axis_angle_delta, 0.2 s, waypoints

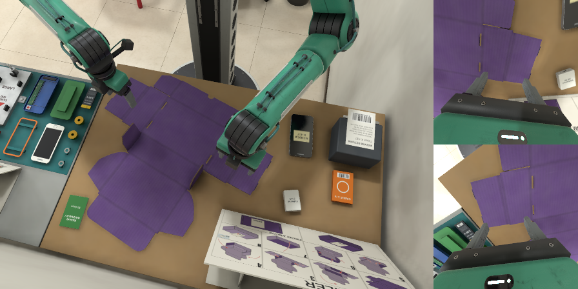R 414 -118 77, 2 7 -100, 27 96 7, 80. L 515 263 77, -1 -6 -100, 27 96 -6, 79. Base. Camera 790 302 876, -36 -12 -93, -28 96 -2

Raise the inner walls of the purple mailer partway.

right position: -3.2 -2.4 -3.0; rotation: -0.88 0.48 0.00 1.8
left position: -1.7 3.7 -3.0; rotation: 0.98 -0.17 0.00 1.6
base: 0.0 0.0 0.0
